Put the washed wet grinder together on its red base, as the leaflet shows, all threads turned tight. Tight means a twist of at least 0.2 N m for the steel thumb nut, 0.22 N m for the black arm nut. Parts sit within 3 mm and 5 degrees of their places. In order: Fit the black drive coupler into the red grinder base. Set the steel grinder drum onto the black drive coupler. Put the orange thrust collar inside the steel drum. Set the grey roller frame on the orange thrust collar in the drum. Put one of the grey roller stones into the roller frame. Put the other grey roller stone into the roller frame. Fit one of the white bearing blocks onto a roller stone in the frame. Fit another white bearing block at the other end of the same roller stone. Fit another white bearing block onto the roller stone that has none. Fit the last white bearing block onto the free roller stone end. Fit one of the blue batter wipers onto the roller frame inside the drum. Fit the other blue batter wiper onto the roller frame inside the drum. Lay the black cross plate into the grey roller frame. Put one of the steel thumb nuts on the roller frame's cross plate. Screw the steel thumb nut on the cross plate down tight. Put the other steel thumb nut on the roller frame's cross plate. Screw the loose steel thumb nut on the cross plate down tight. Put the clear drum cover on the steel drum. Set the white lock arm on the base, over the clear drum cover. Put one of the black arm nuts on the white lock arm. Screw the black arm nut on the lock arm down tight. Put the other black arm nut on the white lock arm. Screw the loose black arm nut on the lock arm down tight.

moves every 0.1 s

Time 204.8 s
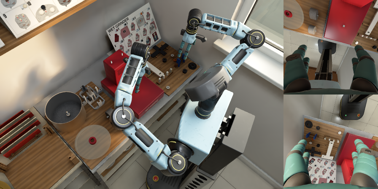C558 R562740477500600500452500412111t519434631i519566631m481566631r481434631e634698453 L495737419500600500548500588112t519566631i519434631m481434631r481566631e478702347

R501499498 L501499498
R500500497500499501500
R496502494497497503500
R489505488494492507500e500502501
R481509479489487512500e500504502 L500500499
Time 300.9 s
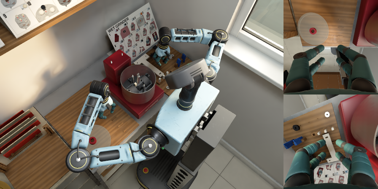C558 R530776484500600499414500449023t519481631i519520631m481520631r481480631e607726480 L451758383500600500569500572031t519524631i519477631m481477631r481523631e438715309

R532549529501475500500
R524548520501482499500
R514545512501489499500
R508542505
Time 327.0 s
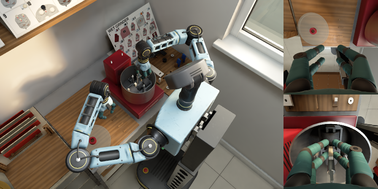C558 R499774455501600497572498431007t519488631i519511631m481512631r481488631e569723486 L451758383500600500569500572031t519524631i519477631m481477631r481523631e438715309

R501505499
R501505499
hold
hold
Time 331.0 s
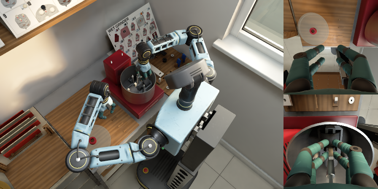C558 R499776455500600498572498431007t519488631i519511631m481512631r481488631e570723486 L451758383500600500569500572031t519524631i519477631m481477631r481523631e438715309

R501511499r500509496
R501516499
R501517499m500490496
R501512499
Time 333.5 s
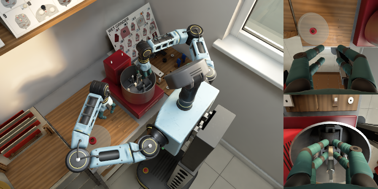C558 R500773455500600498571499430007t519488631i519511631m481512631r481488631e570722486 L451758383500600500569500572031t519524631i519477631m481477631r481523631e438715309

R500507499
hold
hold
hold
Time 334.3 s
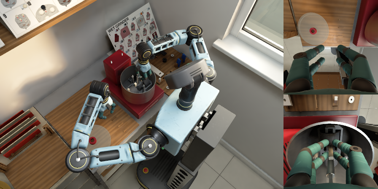C558 R499776454500600498572499430007t519488631i519511631m481512631r481488631e570723486 L451758383500600500569500572031t519524631i519477631m481477631r481523631e438715309

R501506500r500510496
R501512500
R501516499
R501516499
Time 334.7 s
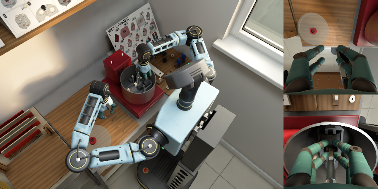C558 R499779455500600498572499430007t519488631i519511631m481512631r481488631e570724486 L451758383500600500569500572031t519524631i519477631m481477631r481523631e438715309

R501511499
R501506499
Rm500490497
hold
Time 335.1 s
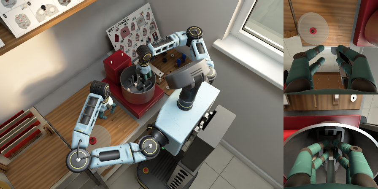C558 R500781455499600498571499430007t519488631i519511631m481512630r481488630e570725486 L452758383500600500569500572031t519524631i519477631m481477631r481523631e438715309

Rm500490497r500510497
hold
R500501499
R500495499
R500489499r500510498
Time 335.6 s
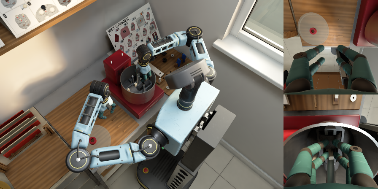C558 R499780455500600498571499430007t519488631i519511631m481512631r481488631e570725486 L451758383500600500569500572031t519524631i519477631m481477631r481523631e438715309

R501483499
R502480499
R502480499
R501484499m500489497
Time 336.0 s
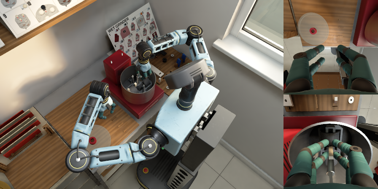C558 R499774455500600498571499430007t519488631i519511631m481512631r481488632e570723486 L451758383500600500569500572031t519524631i519477631m481477631r481523631e438715309

Rr500509496
Rm500489496
R501498500
Rr500510495
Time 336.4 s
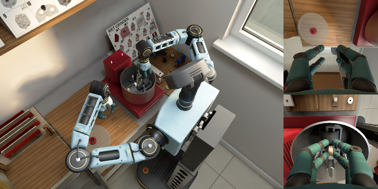C558 R499772454500600498572499430007t519488631i519511631m481512632r481488632e570722486 L451758383500600500569500572031t519524631i519477631m481477631r481523631e438715309

hold
hold
Rm500490495r500510495
hold
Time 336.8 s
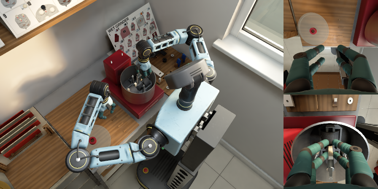C558 R499772455500600498572499430007t519488631i519511631m481511631r481488631e570722486 L451758383500600500569500572031t519524631i519477631m481477631r481523631e438715309

R501501500
R502502501499500500500
R503503501
R502504501
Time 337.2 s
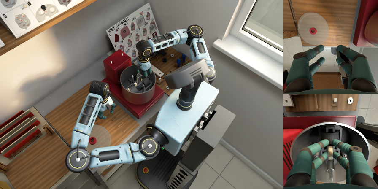C558 R500773455500600497571498430007t519488631i519511631m481511631r481488631e570723486 L451758383500600500569500572031t519524631i519477631m481477631r481523631e438715309

R501505499
R500505499
R500506498m500491496r500511496e499499500
R500506499
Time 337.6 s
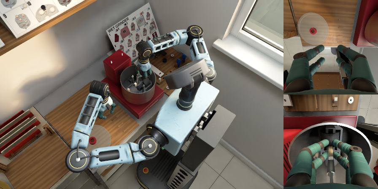C558 R500775455500600497572498430007t519488631i519511631m481512631r481488631e570723486 L451758383500600500569500572031t519524631i519477631m481477631r481523631e438715309

R501504499
hold
hold
hold
R501506499
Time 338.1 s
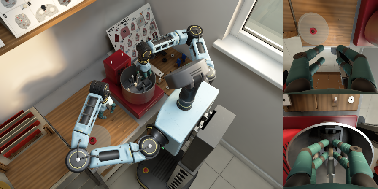C558 R500776455500600497572498430007t519488631i519511631m481512631r481488631e570723486 L451758383500600500569500572031t519524631i519477631m481477631r481523631e438715309

R501512499
R501517499
R501516499
R501511499
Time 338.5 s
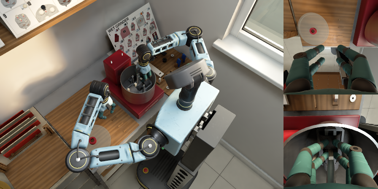C558 R500781455500600497571498430007t519488631i519511631m481512631r481489631e570725486 L451758383500600500569500572031t519524631i519477631m481477631r481523631e438715309

hold
R501505499r500510497
hold
hold
R501498499
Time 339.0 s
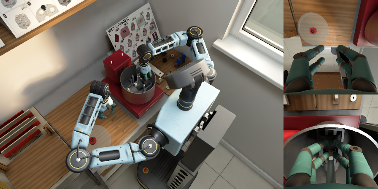C558 R500781455499600497571499430007t519488631i519511631m481512631r481489630e571725486 L451758383500600500569500572031t519524631i519477631m481477631r481523631e438715309

R501492499m500490497
R500486499
R501481499m500489497r500510497
R502480499
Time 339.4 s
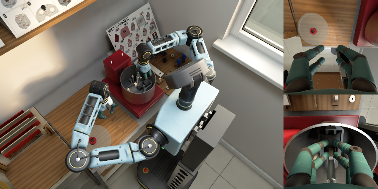C558 R499777455500600497572498430007t519488631i519511631m481512631r481488631e570724486 L451758383500600500569500572031t519524631i519477631m481477631r481523631e438715309

R501481499m500489496
R501487499
Rr500510496
hold
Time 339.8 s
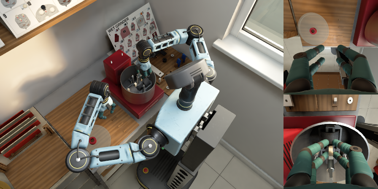C558 R500772455500600497572498430007t519488631i519511631m481512632r481488632e570722486 L451758383500600500569500572031t519524631i519477631m481477631r481523631e438715309

R501499500
hold
Rm500490495r500510495
R501500499
R500502500
R499504499501500501500
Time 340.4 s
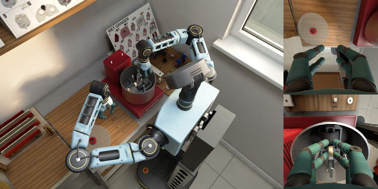C558 R500772455500600497572498430007t519488631i519511631m481512631r481488631e570723486 L451758383500600500569500572031t519524631i519477631m481477631r481523631e438715309

R499506499
R500506498
R501507499500500500500
R501506499
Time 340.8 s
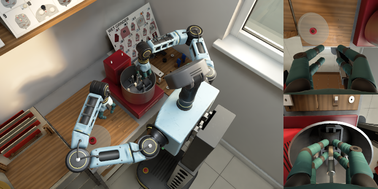C558 R499775455499600498572499430007t519488631i519511631m481512631r481488631e570723486 L451758383500600500569500572031t519524631i519477631m481477631r481523631e438715309

hold
hold
hold
hold
R501506499
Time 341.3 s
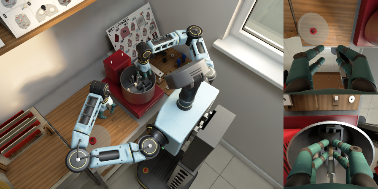C558 R499776455500600498572499430007t519488631i519511631m481512631r481488631e570724486 L451758383500600500569500572031t519524631i519477631m481477631r481523631e438715309

R501512499
R501517500e500502500
R501516500e499504500
R501511499m500489496e500501500
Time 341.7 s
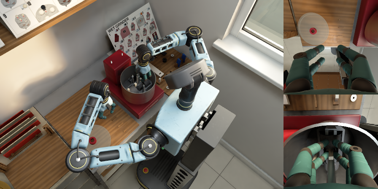C558 R499780455500600498572499430007t519488631i519511631m481512631r481488631e570725486 L451758383500600500569500572031t519524631i519477631m481477631r481523631e438715309

Re499503500
hold
R500505499
Rr500510497
Rm500490497
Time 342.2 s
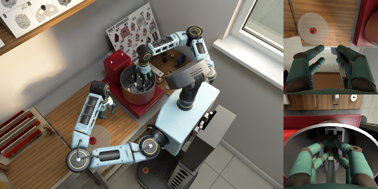C558 R499781455499600498571499430007t519488631i519511631m481511631r481488630e570725486 L452758383500600500569500572031t519524631i519477631m481477631r481523631e438715309

R500501499
R500495499
R500489499
R500483499r500511497
R501480499
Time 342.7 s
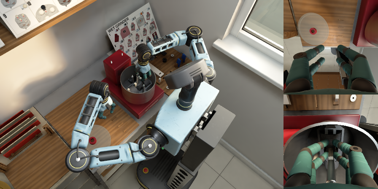C558 R499778455499600498572499430007t519488631i519511631m481512631r481488631e570724486 L451758383500600500569500572031t519524631i519477631m481477631r481523631e438715309

R502480499
R501484499
hold
hold
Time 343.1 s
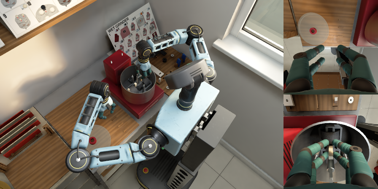C558 R499772455499600498572499430007t519488631i519511631m481512631r481488632e570722486 L451758383500600500569500572031t519524631i519477631m481477631r481523631e438715309

R501499500
hold
Rr500510496
Rr500510495
hold
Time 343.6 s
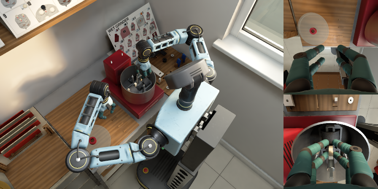C558 R499772455499600498572499430007t519488631i519511631m481512632r481488632e570722486 L451758383500600500569500572031t519524631i519477631m481477631r481523631e438715309

R503500501500499501500m500490495
R504501501
R504503501
R503505500
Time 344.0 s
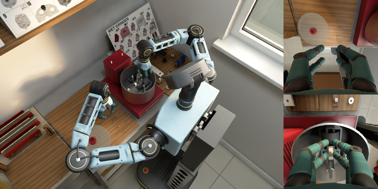C558 R500773455499600498572499431007t519488631i519511631m481512631r481488631e571723486 L451758383500600500569500572031t519524631i519477631m481477631r481523631e438715309

R501505499
R500506498
R500506498
R500505499
